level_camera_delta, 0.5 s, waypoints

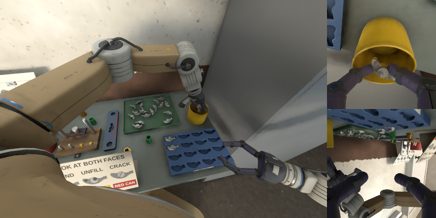R 214 398 169, -86 18 49, -50 0 -87, 39, tips 0 -28 146, 0 27 146. L 178 433 413, 37 91 21, -57 4 82, 19, tips 0 17 146, 0 -19 146. Base. Head 25 47. Camera 1347, 0 73 68, 100 0 0

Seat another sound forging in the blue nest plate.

R500500500500500500501t500499500i500500500 L500500500500500500515t500509500i500494500 B500500500 E499500
